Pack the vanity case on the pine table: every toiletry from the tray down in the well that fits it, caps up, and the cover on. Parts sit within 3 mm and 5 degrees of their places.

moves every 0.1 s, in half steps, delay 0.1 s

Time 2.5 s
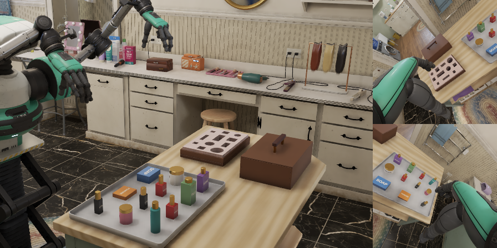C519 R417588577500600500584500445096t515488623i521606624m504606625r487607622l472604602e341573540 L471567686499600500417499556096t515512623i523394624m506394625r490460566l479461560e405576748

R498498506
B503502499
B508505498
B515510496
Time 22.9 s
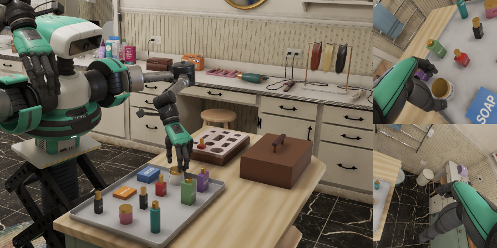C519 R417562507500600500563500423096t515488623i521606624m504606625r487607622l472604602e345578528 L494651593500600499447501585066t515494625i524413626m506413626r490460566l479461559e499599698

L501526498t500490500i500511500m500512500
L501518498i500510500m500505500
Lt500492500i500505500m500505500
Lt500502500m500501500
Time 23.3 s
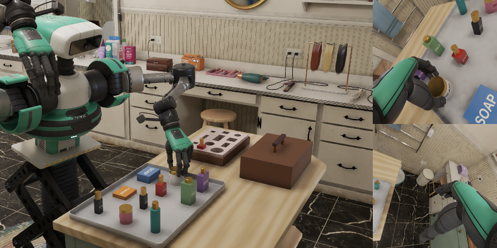C519 R417562507500600500563500423096t515488623i521606624m504606625r487607622l472604602e345578528 L494655593500600499447500585048t515486625i524423626m506423626r490460566l479461559e499601697

Lt501489498i499507499m500507498r500500499l500500499
Lt502476494i499513497m500513496r500500497l500500497
Lt502468491i499516496m500515495
Lt501474494i499513497m500513496r500500497l501500497
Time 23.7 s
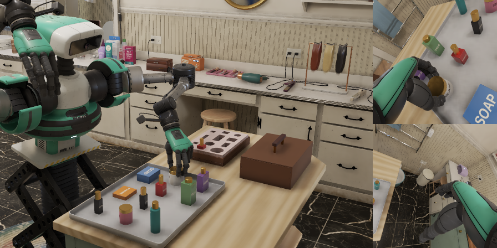C519 R417562507500600500563500423096t515488623i521606624m504606625r487607622l472604602e345578528 L494656593500600499447500585043t516483624i524426625m506425625r490460564l479461557e499601697

L501500498t501476495i498514498m500514497r500500497
L503490500t501480496i498512498m499512497r500500497l501499498
L505476503t501485497i499509498m500509498r500500497l500500498e497480508
L520456521t500489498i499507498m500507498l500500498
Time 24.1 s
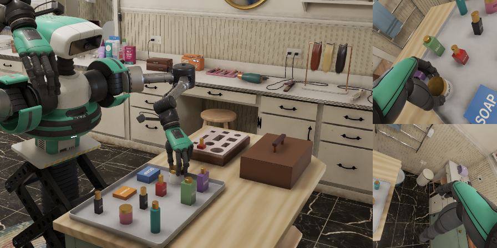C519 R417562507500600500563500423096t515488623i521606624m504606625r487607622l472604602e345578528 L494654593500600499447501585043t515484624i524427626m506425625r490460560l479460554e499601698

L533442540t500492499i499505499m500505499r500499497l500500498
L550444562500498500500t500493499i499504499l500499499
L562450575t501490499l500499499
L568460584t501487499i500505500m500506499r499499499l500499499
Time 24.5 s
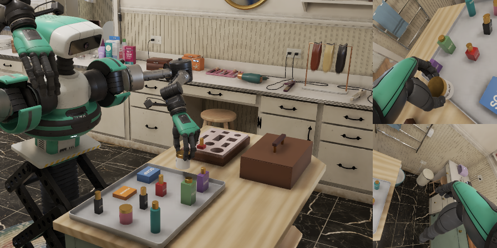C519 R417562507500600500563500423096t515488623i521606624m504606625r487607622l472604602e345578528 L501643603500600499446501584044t515485624i524427625m506426625r491459557l479460552e496597707

L569468587t501484498i499507499m500507498l500499499
L570476588r499498499
L572482589t501488498
L572492589t500489499i499506499m500506499
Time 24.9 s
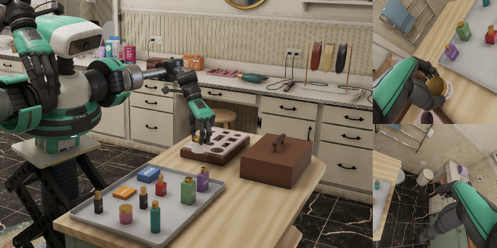C519 R417562507500600500563500423096t515488623i521606624m504606625r487607622l472604602e345578528 L515636621500600498447501585043t515484624i524427626m506426625r490458556l478459551e488599723

L573504588t500490499i500505499
L564520579
L554532567
L533538540m500505499
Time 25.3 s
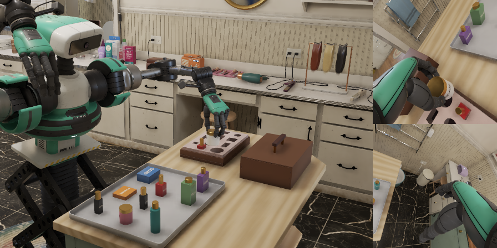C519 R417562507500600500563500423096t515488623i521606624m504606625r487607622l472604602e345578528 L528637639500600498447501585044t515485625i524427625m506426626r490457556l478458551e480602733

L516534516t500490499
L506522502i499504499
hold
Lt501491499
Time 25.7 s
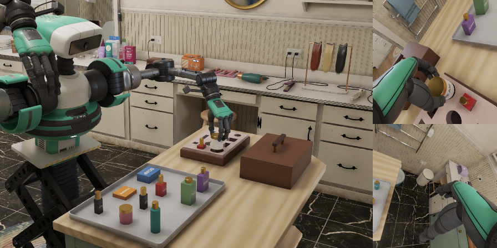C519 R417562507500600500563500423096t515488623i521606624m504606625r487607622l472604602e345578528 L531643643500600499447501585044t515485624i524427625m506426626r490457556l478458551e477603736

Lt501489498m500505498
Lt501488498i499505499m500506498
L501506496503500495500t500487498i499506499
L502510494506500492500t500485498i499507499m500507498
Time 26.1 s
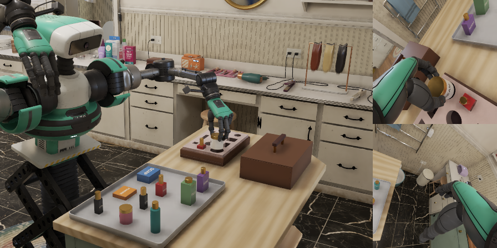C519 R417562507500600500563500423096t515488623i521606624m504606625r487607622l472604602e345578528 L531643643500600499446501584044t516485624i524427625m506426625r490457556l478458551e477603736

L502514494m500508498
L501516498
L500518500t501486498
L500518500
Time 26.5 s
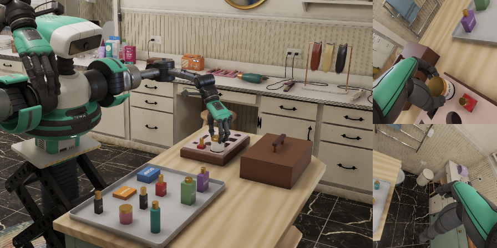C519 R417562507500600500563500423096t515488623i521606624m504606625r487607622l472604602e345578528 L532645642504600501446501584043t515485624i524427625m506426625r490457556l478458551e478603735

hold
Lt500487498m500507498
hold
hold
L503514500t500488499i499506499
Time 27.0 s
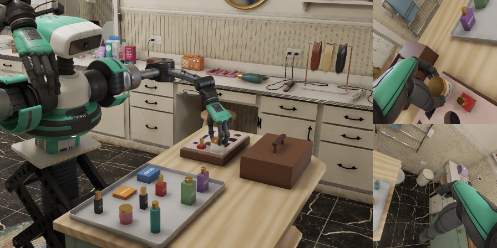C519 R417562507500600500563500423096t515488623i521606624m504606625r487607622l472604602e345578528 L531646642504600501447501584044t515485624i524427625m506426625r490457556l478458551e478603736

L501526498
L501530498
L501526498t500490499i500504500m500505499
L501518498t500497500i500501500m500502500
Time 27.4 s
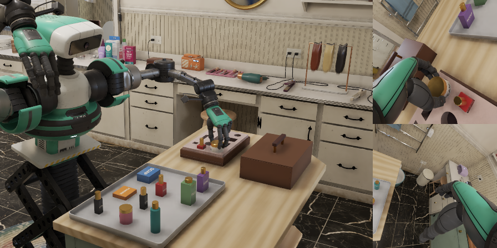C519 R417562507500600500563500423096t515488623i521606624m504606625r487607622l472604602e345578528 L531651642504600501447501584044t515485624i523427625m506426625r490457556l478458551e478603736

L501512498t500501500i500499500m500499500
Lt500501500i500499500m500499500
Lt500502500i500498500m500498500
Lt500502500i500498500m500498500
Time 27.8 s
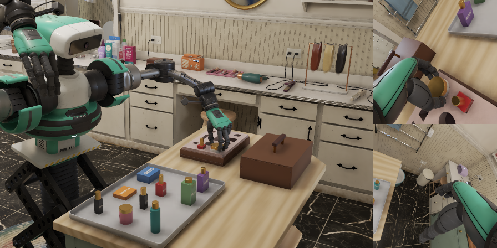C519 R417562507500600500563500423096t515488623i521606624m504606625r487607622l472604602e345578528 L531652642504600501446501584048t515487625i524425626m506424626r490457556l478458551e478604736

Lt500505500i500493500m500493500r500501501l500501501
L501490498t500503500i500493500r500503503l500501504
L500474497t500501500r500502506l500501503
L489452480500506500500t500499500l501501505
L476438461500512500500t500496500i500503500m500504500r500500507l501501506
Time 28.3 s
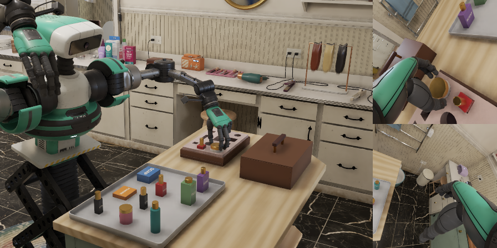C519 R417562507500600500563500423096t515488623i521606624m504606625r487607622l472604602e345578528 L531650642504600501446501584058t515491625i524418626m506418626r490460560l478460554e478603736

L460440435500520500500t500491500i500509500m500509500
L448454417502526501500t500488500i500511500m500511500r500500503e543482456
L439468406502530501500t500491499i499504499m500504499r500500499l500500499e548476446
L437474405500530503500t500501500i500502500m500502500r501500500l501500500e544472440
